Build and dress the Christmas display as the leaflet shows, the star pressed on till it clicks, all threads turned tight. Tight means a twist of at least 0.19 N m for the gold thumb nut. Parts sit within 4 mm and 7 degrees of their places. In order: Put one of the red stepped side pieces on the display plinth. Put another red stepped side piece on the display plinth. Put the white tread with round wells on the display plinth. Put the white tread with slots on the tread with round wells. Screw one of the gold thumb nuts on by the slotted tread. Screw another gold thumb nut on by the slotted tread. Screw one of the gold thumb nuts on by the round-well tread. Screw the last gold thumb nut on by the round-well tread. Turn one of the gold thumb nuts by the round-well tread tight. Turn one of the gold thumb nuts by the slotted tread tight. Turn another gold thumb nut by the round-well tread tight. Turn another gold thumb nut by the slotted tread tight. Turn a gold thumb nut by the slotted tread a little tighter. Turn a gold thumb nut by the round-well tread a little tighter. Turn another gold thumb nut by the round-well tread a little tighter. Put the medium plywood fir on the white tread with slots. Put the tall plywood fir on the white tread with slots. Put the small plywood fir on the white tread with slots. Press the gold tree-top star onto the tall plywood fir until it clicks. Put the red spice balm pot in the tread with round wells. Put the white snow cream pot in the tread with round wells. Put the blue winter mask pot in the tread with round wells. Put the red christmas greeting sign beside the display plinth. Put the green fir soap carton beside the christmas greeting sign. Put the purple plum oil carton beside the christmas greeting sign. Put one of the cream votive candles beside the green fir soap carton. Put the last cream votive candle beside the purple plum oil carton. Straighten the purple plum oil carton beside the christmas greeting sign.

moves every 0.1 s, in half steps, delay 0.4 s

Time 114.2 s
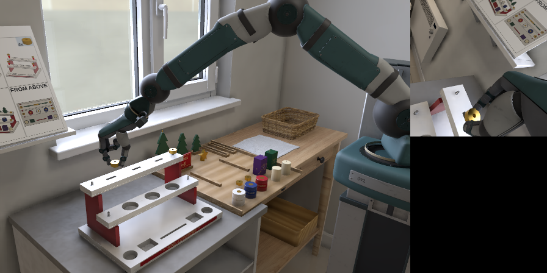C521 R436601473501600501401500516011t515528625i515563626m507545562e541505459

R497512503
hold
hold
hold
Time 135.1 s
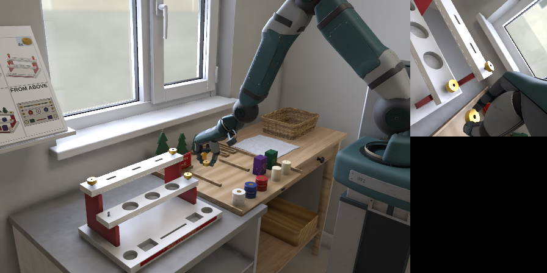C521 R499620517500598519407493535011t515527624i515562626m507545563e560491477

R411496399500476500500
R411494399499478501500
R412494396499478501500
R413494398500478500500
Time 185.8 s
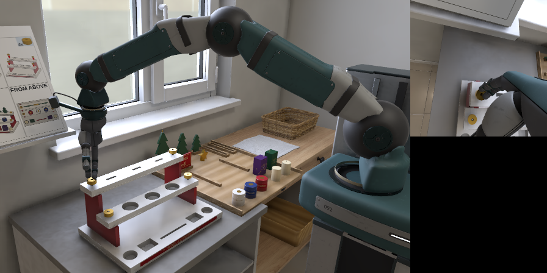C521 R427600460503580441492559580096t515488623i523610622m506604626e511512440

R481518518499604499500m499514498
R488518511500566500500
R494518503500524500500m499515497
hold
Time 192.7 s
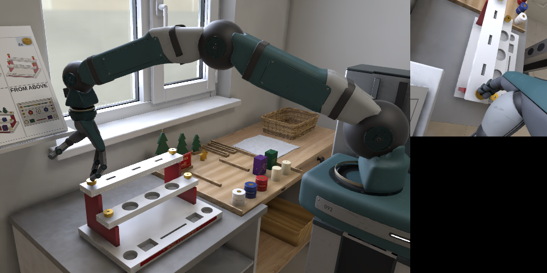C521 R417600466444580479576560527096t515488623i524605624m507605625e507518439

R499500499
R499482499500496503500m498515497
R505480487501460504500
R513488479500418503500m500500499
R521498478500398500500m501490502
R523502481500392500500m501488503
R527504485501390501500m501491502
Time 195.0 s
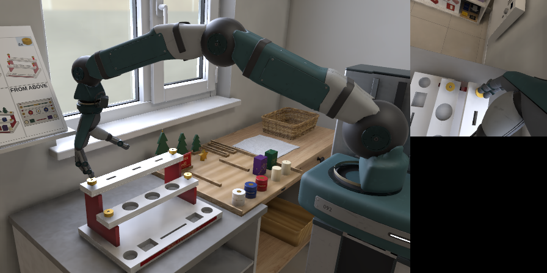C521 R436599475552580529430560461096t515488623i524605624m506607625e508519443

R469502502500392500500
R480512499500430500500
R493522498500478500500
R511518500500538500500
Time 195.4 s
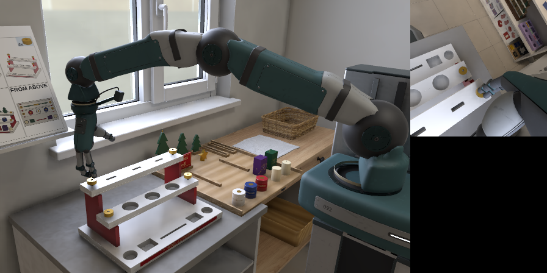C521 R429599480512580559483560422096t515488623i524605624m506607625e506523443

R524516502500588500500i500501500
R530514500500610500500m500504500
R530514494500616500500i501504499
R529514487500616500500m500505500
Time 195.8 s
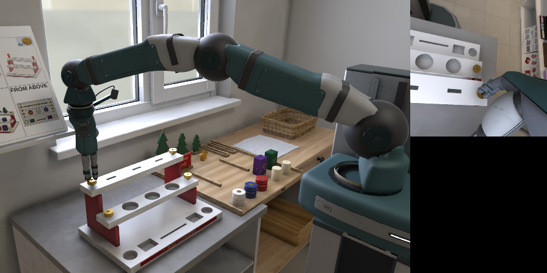C521 R425601480490580559513560421096t515488623i524604625m506604625e505525442

R526514481500616500500i500504498m500505500
R521514478499616499500i500505498m500506500
R516514474499614499500
R509514472497614497500i500506498m499507500
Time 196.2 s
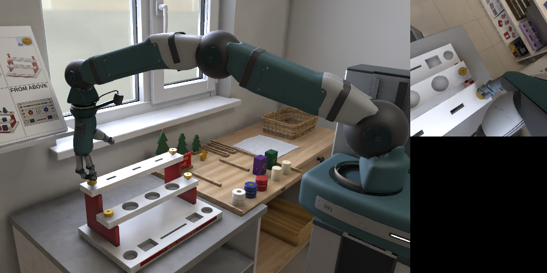C521 R433601478535580549452560436096t515488623i524603625m507604625e507522443

R502512470497614497500m499508500
R497514470497612497500i500506498m499509500
R490514471497612497500
R485514475496612496500m498509499
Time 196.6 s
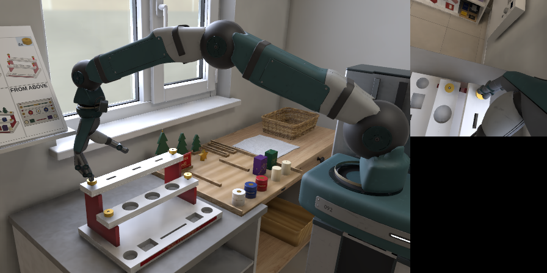C521 R437601471557581512421559485096t515488623i524603625m507603625e509517443

R481514480496612496500m498510499
R476514484496610496500m498511499
R475514488496610496500i501502499
R472514493496612496500i501500500m499512499
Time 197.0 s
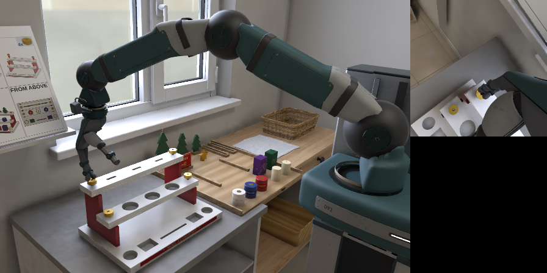C521 R435601463546582465434558548096t515488623i524607624m507604626e510513442

R470516500496612496500i500498501
R473516506497612497500
R473516512497612497500m499512498
R477516516499612499500m499513498
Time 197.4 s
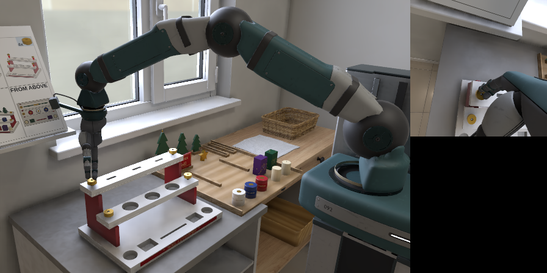C521 R427601459499580440498560580096t515488623i524608623m506604626e510512440

R482518519499606499500
R490516512500570500500
R493516504500528500500m499514497
R497516500501508501500
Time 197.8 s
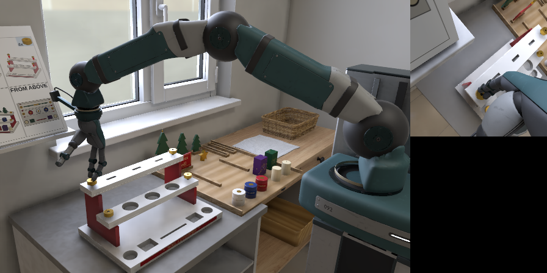C521 R420600462460580455552560561096t515488623i524606624m506605626e509515439

hold
Rm499515497
hold
R497514497
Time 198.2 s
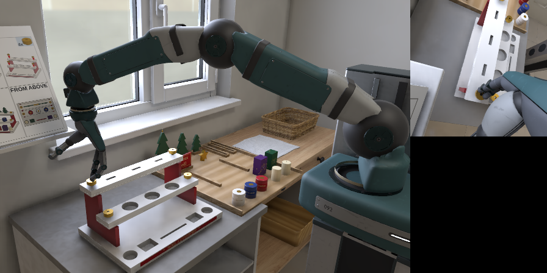C521 R417601466444580479575560527096t515488623i524606624m506605626e507518439

R497498497m499515497
R499482496501496501500
R505482487501460501500
R513490479501418501500m500499500
R521498478501396501500m501490502
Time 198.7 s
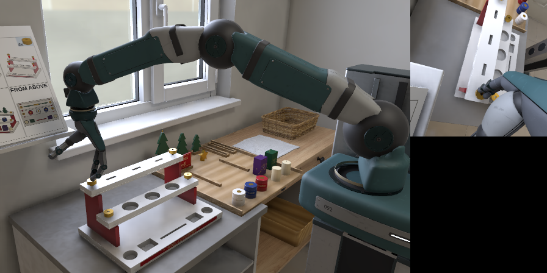C521 R417601466444580480575560527096t515488623i524606624m507606625e507518439

R525500482500392500500m501488502
R529502487500392500500
R530502491500392500500m500496501
R531502498500392500500
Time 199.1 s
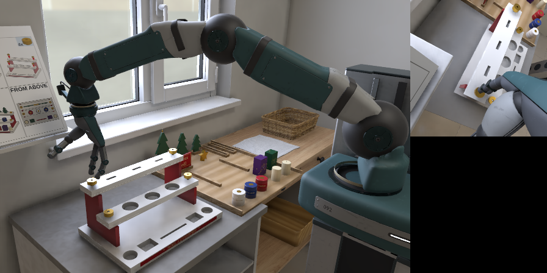C521 R418598463452580463563560549096t515488623i524606624m506619623e509514439

R531502507500392500500
R529502511500392500500
R526502516500392500500
R522502521500394500500
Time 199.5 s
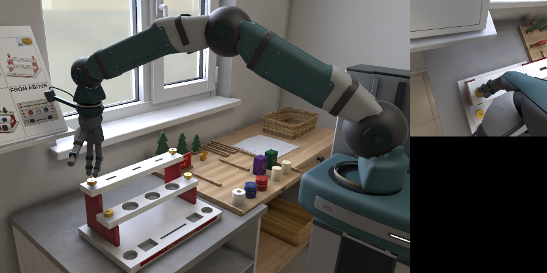C521 R427598459501580440499560580096t515488623i524606624m506607625e511511440

R518502525500392500500
R513500529500390500500
R507502531500390500500
R500502533500390500500
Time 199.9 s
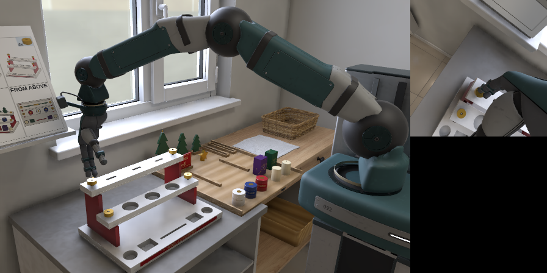C521 R435598462544580460441560554096t515488623i524606624m506607625e511513442

R493502531500390500500
R488502528500390500500
R479500525500388500500
R475502520500388500500
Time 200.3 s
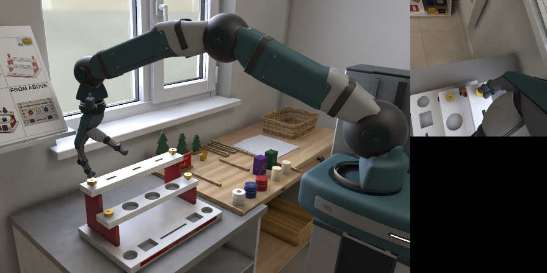C521 R438599469560580499420560501096t515488623i524606624m506606625e510515443

R471502516500388500500
R470502509500388500500
R469502502500392500500
R479512498500430500500
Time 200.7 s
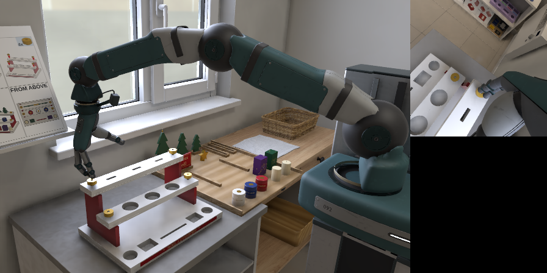C521 R434599478540580545446560441096t515488623i524606624m506606625e507520443

R493522498500478500500
R510518502500538500500
R525514504500588500500
R531514501500612500500m500504500
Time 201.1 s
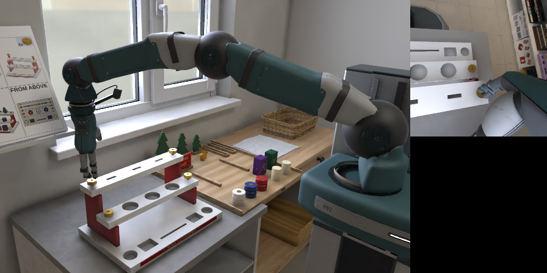C521 R426599480494580560508560421096t515488623i524606624m506606625e506524442

R531514493500616500500
R529514487500616500500m500505500
R526514481500616500500
R521514478499614499500m500506500
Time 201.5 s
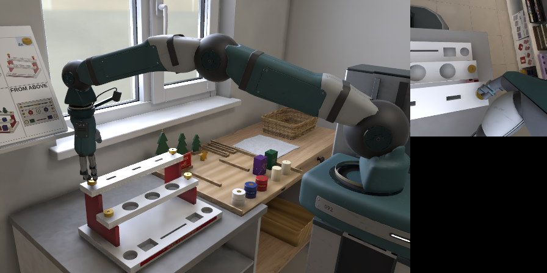C521 R428601480506580560492560421096t515488623i524605625m506603625e505525442

R516514474499614499500i500502499
R509514472499614499500m500507499
R502514470497614497500
R495514472496612496500m500508499
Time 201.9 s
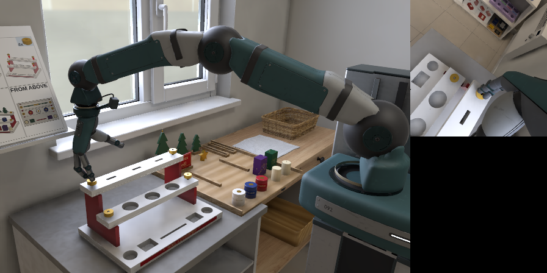C521 R435601475548580535434560454096t515488623i524605625m506604625e507520443

R491512473496612496500i499503499
R485512475496612496500m499509499
R479512478496612496500
R476514484497610497500i499502499m499510499
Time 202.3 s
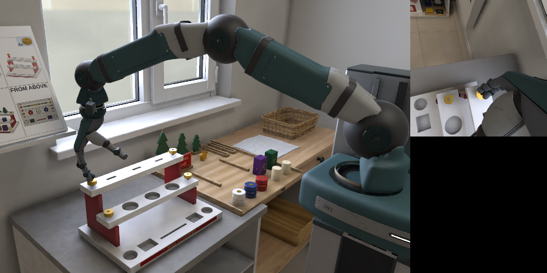C521 R437601467557581487421558518096t515488623i525605624m507604625e510515442

R473514489497610497500
R472514493496610496500
R470514500496610496500m500511499
R471516508497612497500i500500499
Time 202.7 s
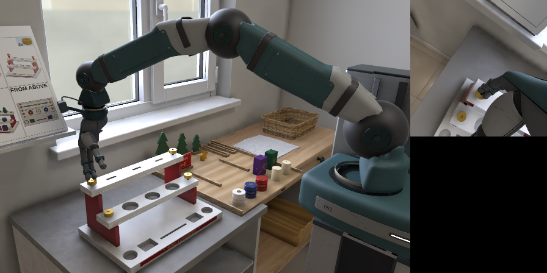C521 R432601461528581448459559570096t515488623i524606624m507604625e511512441

R473516512499612499500i500498500
R477516516499612499500i500497501m500511499
R481516521499608499500i501499501m500512499
R488516514500570500500
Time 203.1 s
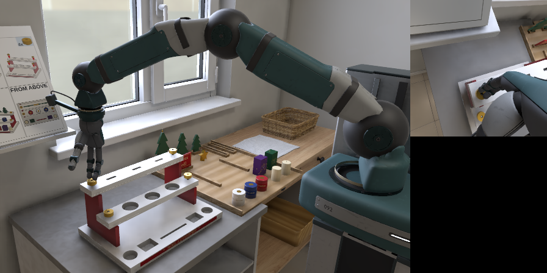C521 R423601460476580445530560574096t515488623i523607623m506605625e509514439

R494516505501528501500
Rm500513498
hold
Rm499514498
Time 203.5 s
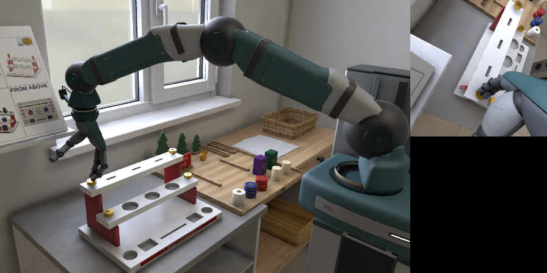C521 R417601466445580477574560531096t515488623i524605624m506604625e507518439

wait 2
R497516497
Rm499515497
R497514497
R499500499
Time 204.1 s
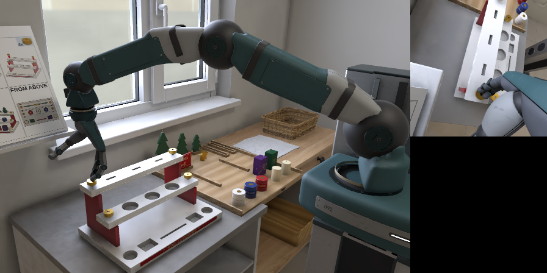C521 R417601466444580480576560527096t515488623i524605624m507605626e507518439

R499482496501496501500
R505482487501460501500
R512490481500418503500m500499500
R521498478501396501500m501490502
R523500481500392500500m501488502
R529502487500392500500
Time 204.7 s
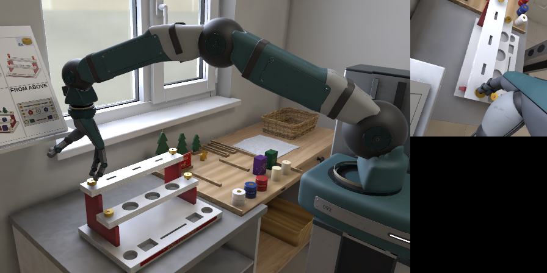C521 R417598465445580476574560531096t515488623i524605624m506618623e508517439

R531502493500392500500
R531502498500392500500
R531502504500392500500
R529502511500392500500
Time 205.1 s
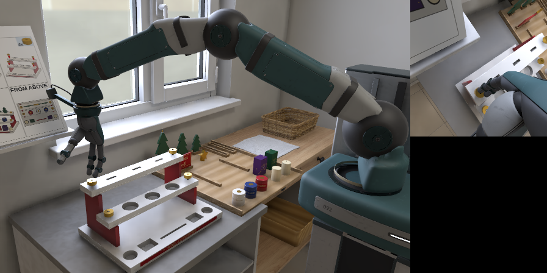C521 R423598460477580445531560574096t515488623i524605624m506609625e510513439

R528502518500392500500
R523502522500392500500
R518502525500392500500
R512500527500392500500
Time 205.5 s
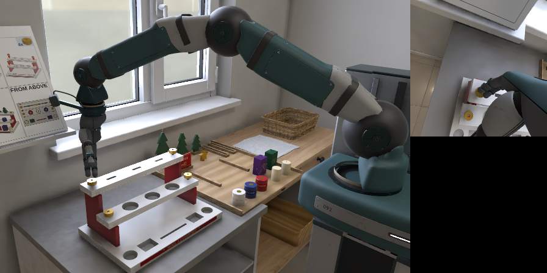C521 R431598460525580445467560573096t515488623i524605624m507607625e511511440

R507502531500390500500
R500502533500390500500
R492502532500390500500
R488502528500390500500
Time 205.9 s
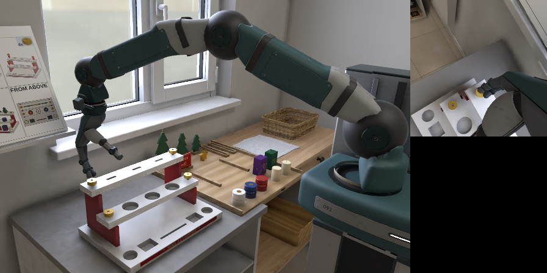C521 R437599466557580481424560526096t515488623i524605624m507607625e510513442

R479502525500388500500
R475502520500388500500
R473500515500388500500
R470500509500386500500
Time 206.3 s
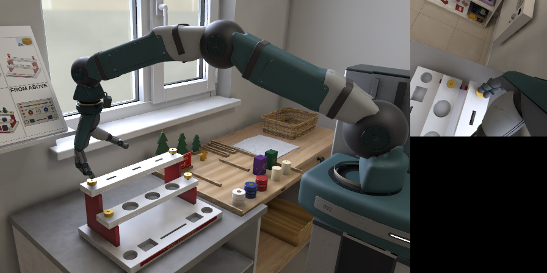C521 R436599476549580535434560454096t515488623i524605624m507607625e508519443

R469502502500390500500
R479512498500430500500
R493522498500480500500
R510518502500538500500
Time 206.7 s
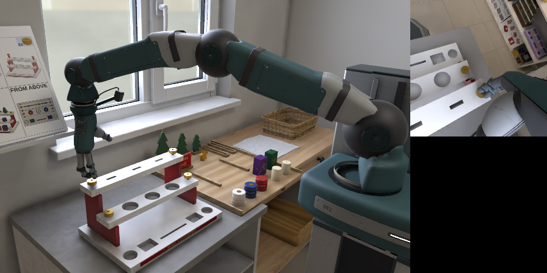C521 R428599480506580560492560421096t515488623i524605624m507607625e506523443

R525514504500588500500i500500501
R531514501500612500500
R531514495500616500500i500502500m500504501
R529514487500616500500
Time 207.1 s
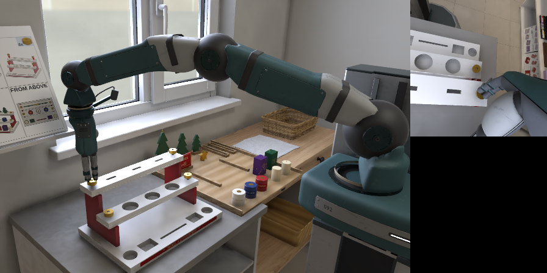C521 R425601480490580559513560421096t515488623i524604624m507604625e505525442

R526514481500616500500i500503499m500504501
R521514478499614499500m499506500
R516514474499614499500
R509514472497614497500m499507500
